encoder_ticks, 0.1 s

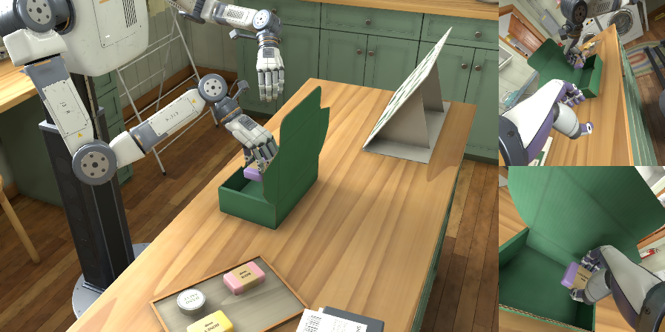R joints 22 8 -50 105 -16 -89 56, 517 -12 916, 13 -2 -99, 98 -13 13, 47, tips 16 14 125, 21 76 126, 4 77 125, -13 77 121, -28 73 109. L joints -20 56 8 118 94 -59 -55, 385 285 953, 10 -20 -98, -43 87 -22, 48, tips 15 -15 124, 21 -78 125, 4 -78 125, -12 -79 121, -27 -81 109. Torso joints 801. Base. Camera 996 -984 1624, -39 74 -55, 89 45 -3
2299,2138,1480,3242,1871,1040,2687,47,16,14,125,21,76,126,4,77,125,-13,77,121,-28,73,109,1822,2684,2139,3388,3117,1373,1418,48,15,-15,124,21,-78,125,4,-78,125,-12,-79,121,-27,-81,109,801,0,0,2048

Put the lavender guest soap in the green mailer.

2355,2041,1439,3111,1859,1072,2706,33,14,32,122,21,67,124,4,70,124,-13,75,121,-28,73,109,1822,2684,2140,3388,3118,1373,1417,48,15,-15,124,21,-78,125,4,-77,125,-12,-79,121,-27,-81,109,801,0,0,2048
